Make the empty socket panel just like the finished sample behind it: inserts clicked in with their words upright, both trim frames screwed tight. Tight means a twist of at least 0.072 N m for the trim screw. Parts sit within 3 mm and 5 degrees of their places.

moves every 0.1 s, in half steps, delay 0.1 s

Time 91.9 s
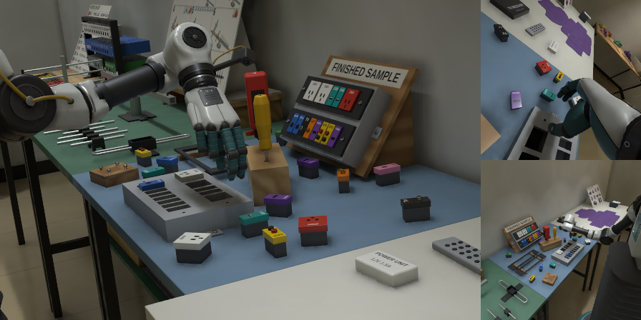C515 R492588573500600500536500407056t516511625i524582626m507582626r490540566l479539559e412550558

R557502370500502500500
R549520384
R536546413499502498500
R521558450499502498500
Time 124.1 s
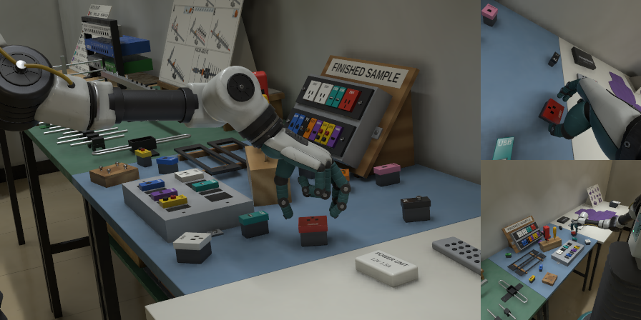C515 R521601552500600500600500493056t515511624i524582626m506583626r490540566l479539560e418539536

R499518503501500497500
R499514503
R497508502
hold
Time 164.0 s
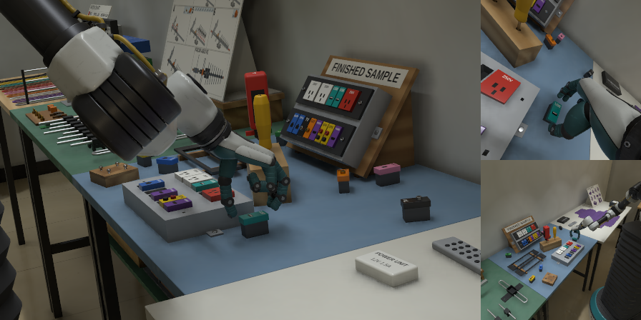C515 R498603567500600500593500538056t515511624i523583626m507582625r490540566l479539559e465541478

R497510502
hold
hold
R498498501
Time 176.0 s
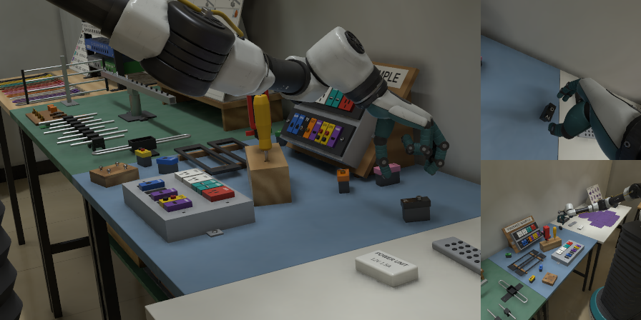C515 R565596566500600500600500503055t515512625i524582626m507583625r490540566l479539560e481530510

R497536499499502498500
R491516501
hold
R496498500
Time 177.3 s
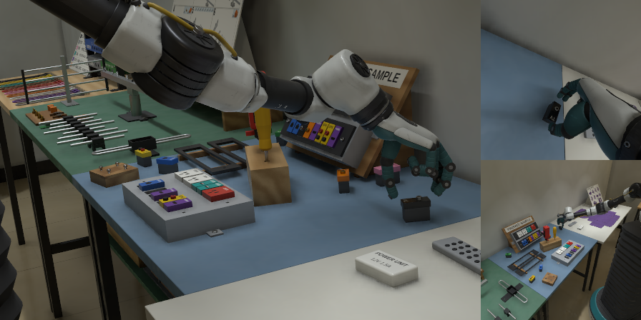C515 R565601566500600500600500502055t515512625i524582626m507583625r490540566l479539560e478533514

hold
R497504499
R497512499
R496516500
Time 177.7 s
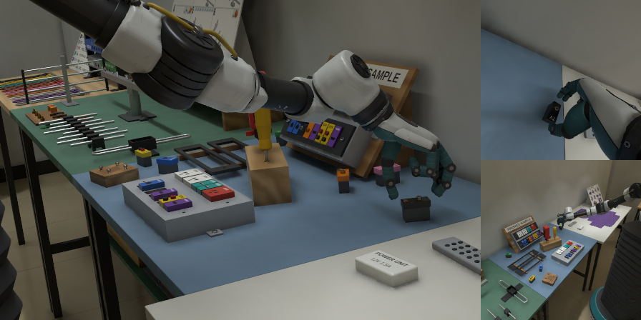C515 R565602566500600500600500502055t515512625i524582626m507583625r490540566l479539560e478533515

R496516500
R496508500
R496500500
hold
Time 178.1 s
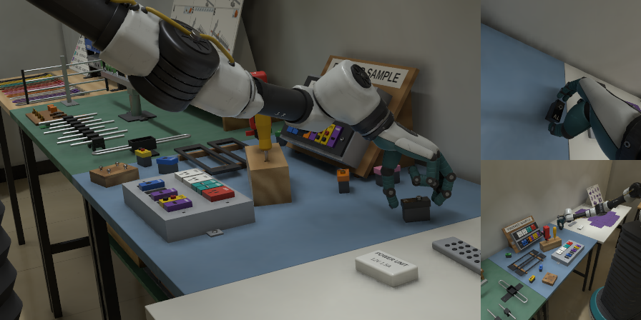C515 R565605566500600500600500502055t515512625i524582626m507583625r490540566l479539560e477534518

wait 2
Rt500511500i500489499m500488500
hold
Rt500502500i500499500m500499500
Rt500507499i500499500m499499499r500501499l500501499
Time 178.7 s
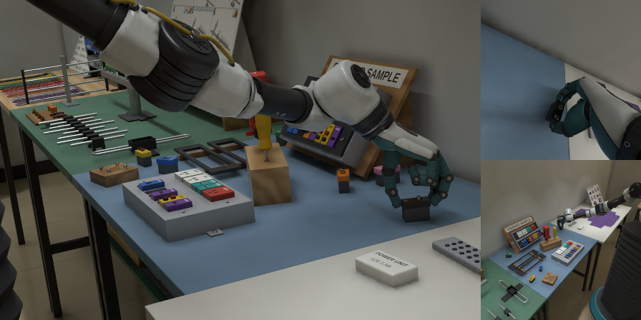C515 R565605566500600500600500502042t515517625i524574625m507574626r490540566l479539560e477534518

Rt501515497i499495499m499496498r500500497l500500497
Rt501517497i499492499m500492498l501500497
R496484498t501515497i499491498m500492498r500500497l501500497
R496466498t501516497i499489498m500490498r500500497l501501497
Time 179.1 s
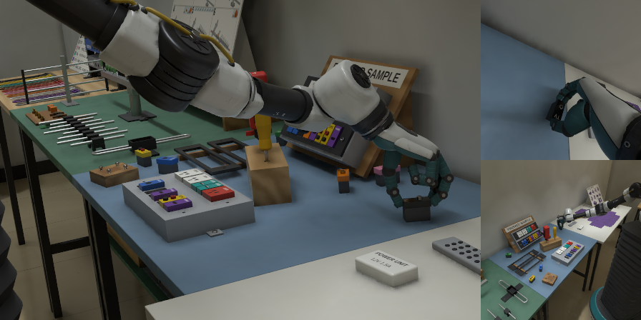C515 R564605566500600500600500502040t515520624i524576625m506576625r490540563l479539557e477534517

R489442502r500500497
R474422507500498500500i499491499r500500497l500500498
R451418516500496500500t501517496m500492498r500501497l500500498
R413438527501492502500
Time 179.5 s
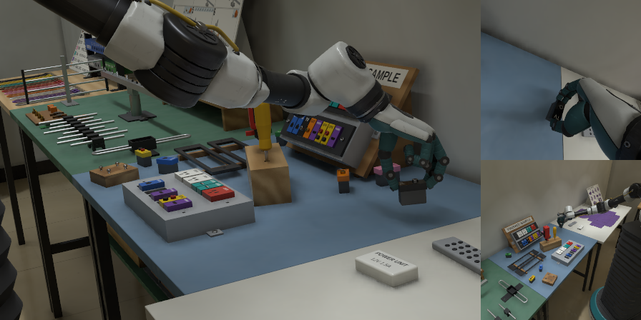C515 R562594567501600500600499503040t515520624i523575625m506575625r490540559l479540554e482528504

R379464540499490503500r500501498l500501498
R362484546499490503500
R359494548500490500500
R357498549500488500500r499501499l500501499
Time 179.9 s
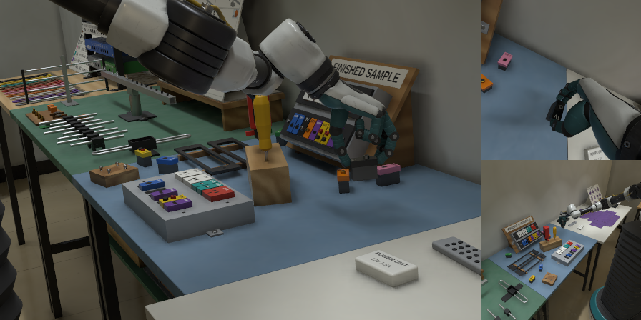C515 R538587575501600500600499509040t515520624i523575626m507575625r491541557l479541552e481530497

R358498551499484503500
R362494551499474503500
R367490547498460501500r500502499
R376484542500442500500
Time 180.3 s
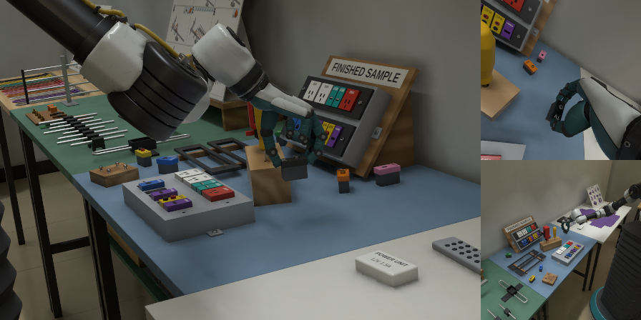C515 R510587584500600500597500523040t515520624i523575626m507575625r490542556l478542551e468544499

R381482539501430502500
R387482538501424502500
R384480540501422502500
R386480539500422500500
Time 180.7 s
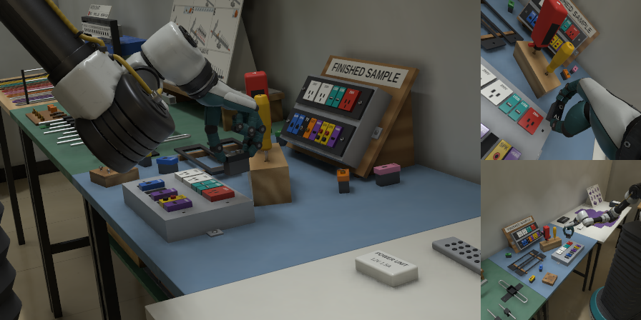C515 R487584592501600500575500566040t515520624i523575626m507575625r490543556l478542551e459551497

R385480542498422501500
R389482541499426503500
R396482537501430502500
R421486527501446502500
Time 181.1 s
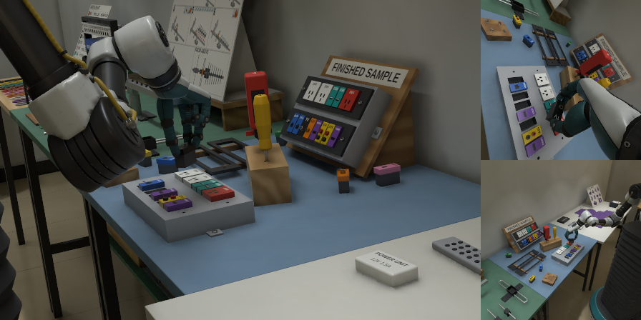C515 R464580600500600500532500595040t515520624i523575626m507575625r490543556l478542551e448557502

R449490517501464502500
R475494508
hold
hold
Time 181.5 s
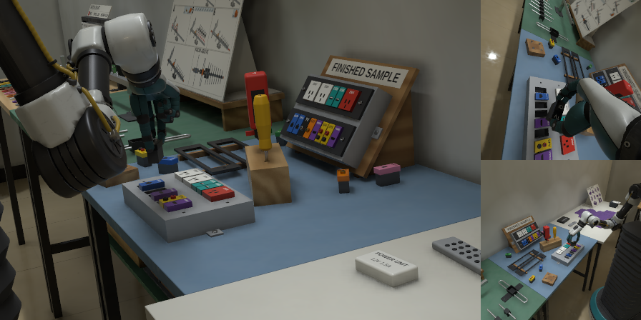C515 R455579603500600500511500599040t515520624i523575626m507575625r490543556l478542551e445558505

hold
R498498501500498500500
hold
B506500504
B516500510
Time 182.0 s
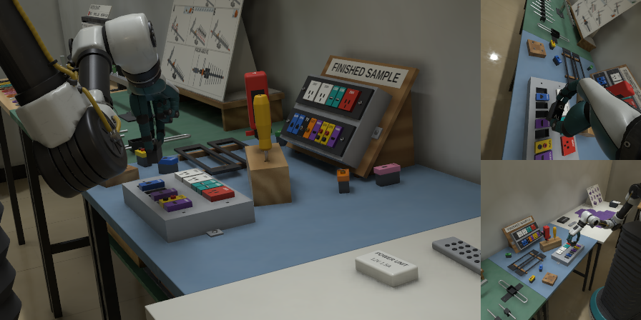C515 R455579603500600500510500600040t515520624i523575626m507575625r490543556l478542551e445558506

B526499515
B534499520
B540499524
R498498504 B543500526
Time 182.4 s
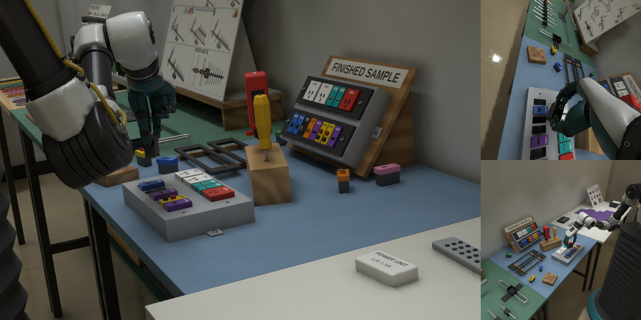C515 R452579620500600500505500600040t515520624i523575626m507575625r490543556l478542551e446558525

B544500527
B542500525
B537499522
B529499518
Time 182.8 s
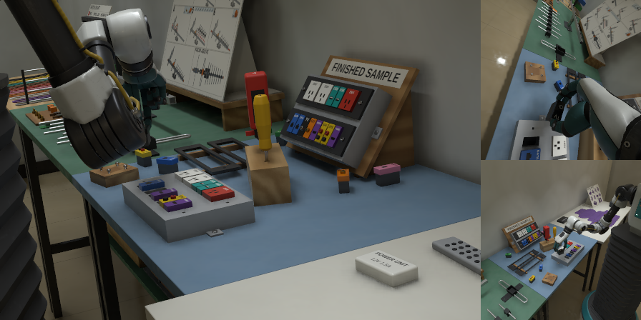C515 R445579642500600500498500600040t515520624i523575626m507575625r490543556l478542551e447558543

B520500512
B509500506
hold
hold
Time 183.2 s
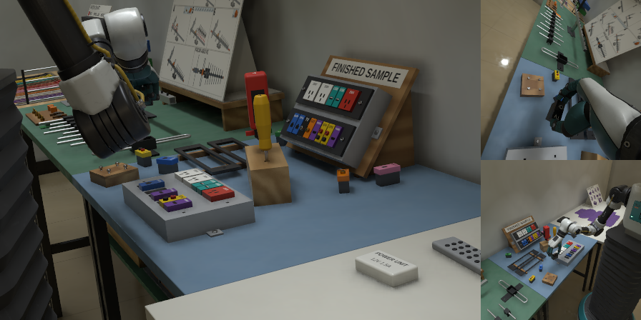C515 R441579654500600500494500600040t515520624i523575626m507575625r490543556l478542551e447558554

hold
hold
hold
hold
